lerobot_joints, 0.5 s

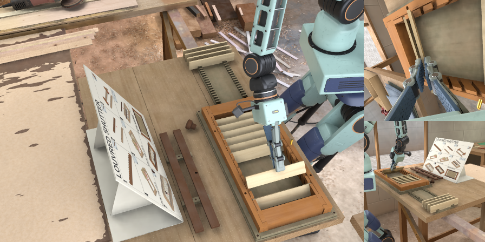R joints -24 34 16 130 88 27 -62, 268 396 79, -16 62 -77, 19 -75 -64, 4. Torso joints 338. Camera 548 1135 1056, -2 -69 -73, -100 5 -2
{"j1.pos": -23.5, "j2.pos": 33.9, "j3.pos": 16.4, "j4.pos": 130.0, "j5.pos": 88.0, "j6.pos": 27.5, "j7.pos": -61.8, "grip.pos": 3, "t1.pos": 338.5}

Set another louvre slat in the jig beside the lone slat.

{"j1.pos": -25.0, "j2.pos": 38.5, "j3.pos": 17.4, "j4.pos": 127.9, "j5.pos": 94.4, "j6.pos": 25.5, "j7.pos": -67.7, "grip.pos": 0, "t1.pos": 338.4}
